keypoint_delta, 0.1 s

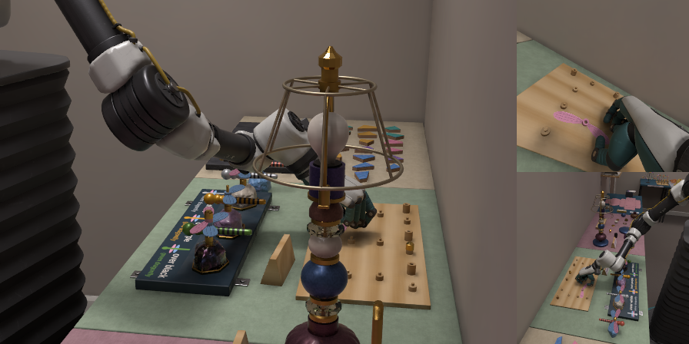R 157 514 1260, 7 99 13, 97 -4 -25, 14, tips 17 26 107, 17 67 108, 7 43 73, -10 40 63, -21 39 57. Base. Camera 526, 0 30 95, 100 0 0

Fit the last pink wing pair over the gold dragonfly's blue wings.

R501497502495501497504501495t500499500i500500500m500500500r500500502l501500502 B500500500
